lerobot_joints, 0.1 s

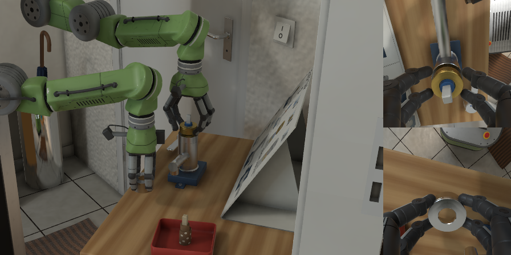R joints -16 -22 65 58 136 126 47, 452 -92 67, 0 0 -100, -26 97 0, 30, tips 19 -23 146, 18 23 146, -18 24 146, -18 -24 146. L joints -16 -10 84 28 45 -127 52, 513 75 146, 0 0 -100, -99 14 0, 40, tips 18 28 146, 18 -28 147, -18 -28 146, -18 29 146. Torso joints 765. Camera 890 -1191 777, -25 87 -43, 96 29 2
{"right_j1.pos": -15.8, "right_j2.pos": -22.0, "right_j3.pos": 64.8, "right_j4.pos": 58.0, "right_j5.pos": 135.9, "right_j6.pos": 125.7, "right_j7.pos": 46.6, "right_grip.pos": 24, "right_thumb_x.pos": 18.9, "right_thumb_y.pos": -22.7, "right_thumb_z.pos": 145.5, "right_index_x.pos": 18.4, "right_index_y.pos": 23.5, "right_index_z.pos": 145.8, "right_middle_x.pos": -18.4, "right_middle_y.pos": 24.4, "right_middle_z.pos": 145.8, "right_ring_x.pos": -18.4, "right_ring_y.pos": -24.4, "right_ring_z.pos": 145.9, "left_j1.pos": -15.7, "left_j2.pos": -9.9, "left_j3.pos": 83.7, "left_j4.pos": 27.7, "left_j5.pos": 45.2, "left_j6.pos": -126.8, "left_j7.pos": 52.4, "left_grip.pos": 32, "left_thumb_x.pos": 18.3, "left_thumb_y.pos": 27.8, "left_thumb_z.pos": 145.9, "left_index_x.pos": 18.4, "left_index_y.pos": -28.3, "left_index_z.pos": 146.5, "left_middle_x.pos": -18.4, "left_middle_y.pos": -28.0, "left_middle_z.pos": 146.0, "left_ring_x.pos": -18.4, "left_ring_y.pos": 28.5, "left_ring_z.pos": 146.1, "t1.pos": 765.2}

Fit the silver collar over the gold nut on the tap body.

{"right_j1.pos": -15.8, "right_j2.pos": -22.0, "right_j3.pos": 65.0, "right_j4.pos": 58.1, "right_j5.pos": 135.8, "right_j6.pos": 125.9, "right_j7.pos": 46.5, "right_grip.pos": 12, "right_thumb_x.pos": 17.6, "right_thumb_y.pos": 4.5, "right_thumb_z.pos": 132.5, "right_index_x.pos": 20.4, "right_index_y.pos": -17.5, "right_index_z.pos": 123.8, "right_middle_x.pos": -16.4, "right_middle_y.pos": -16.6, "right_middle_z.pos": 124.8, "right_ring_x.pos": -16.4, "right_ring_y.pos": 16.6, "right_ring_z.pos": 124.9, "left_j1.pos": -15.8, "left_j2.pos": -10.8, "left_j3.pos": 86.0, "left_j4.pos": 25.6, "left_j5.pos": 43.8, "left_j6.pos": -125.0, "left_j7.pos": 81.8, "left_grip.pos": 32, "left_thumb_x.pos": 18.3, "left_thumb_y.pos": 27.8, "left_thumb_z.pos": 145.9, "left_index_x.pos": 18.4, "left_index_y.pos": -28.1, "left_index_z.pos": 146.4, "left_middle_x.pos": -18.4, "left_middle_y.pos": -27.1, "left_middle_z.pos": 145.9, "left_ring_x.pos": -18.4, "left_ring_y.pos": 28.8, "left_ring_z.pos": 146.1, "t1.pos": 764.4}
